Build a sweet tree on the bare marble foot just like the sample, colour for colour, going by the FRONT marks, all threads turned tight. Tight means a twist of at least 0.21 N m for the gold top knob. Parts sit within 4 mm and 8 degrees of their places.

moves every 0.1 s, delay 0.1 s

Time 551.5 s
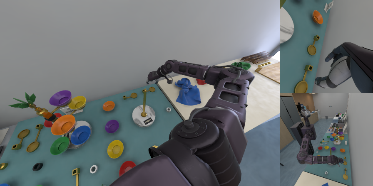C549 R521620377504594534400505497029t513511604i513567605m505537563r492533555l482533550e584558314 E463549

R479558519509478500500
R481553517508480501500
R484544514507484501500
R488531510505489501500
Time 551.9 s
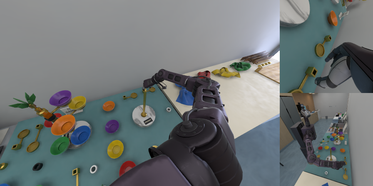C549 R513641384493590543405506471029t513511604i513567605m505537563r492533555l482533550e571575320 E463549

R492520506504492500500
R496509503
hold
hold
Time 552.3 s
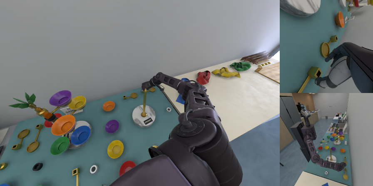C549 R510648387488588545408507462029t513511604i513567605m505537563r492533555l482533550e563583322 E463549

hold
R500499499
hold
R500498498
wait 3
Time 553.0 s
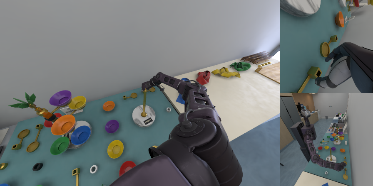C549 R511648386488588546408507463029t513511604i513567605m505537563r492533555l482533550e563583322 E463549

R499504502t500503500i500498500
R498508505t500506500i500495500
R497514508t501517498i501484498m500500498r500501498l500500499
R497518510t500506500i500494500m500500499r500501500l500500501
